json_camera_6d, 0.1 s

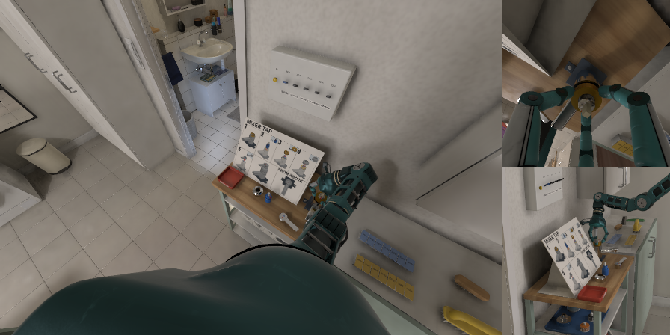R 320 133 805, 0 60 80, 87 40 -30, 43, tips 0 -30 152, 26 15 152, -25 14 151. Base. Camera 1712, 0 -60 -80
{"arm": {"position": [0.320, 0.133, 0.805], "rotation": [0.495, -0.697, 0.519, 0.869, 0.395, -0.298], "gripper": 0.043, "thumb": [0.000, -0.030, 0.152], "index": [0.026, 0.015, 0.152], "middle": [-0.025, 0.014, 0.151]}, "base": [0.000, 0.000, 0.000]}

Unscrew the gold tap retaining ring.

{"arm": {"position": [0.319, 0.133, 0.805], "rotation": [0.498, -0.694, 0.520, 0.867, 0.399, -0.298], "gripper": 0.028, "thumb": [0.000, -0.025, 0.151], "index": [0.019, 0.010, 0.150], "middle": [-0.019, 0.010, 0.149]}, "base": [0.000, 0.000, 0.000]}
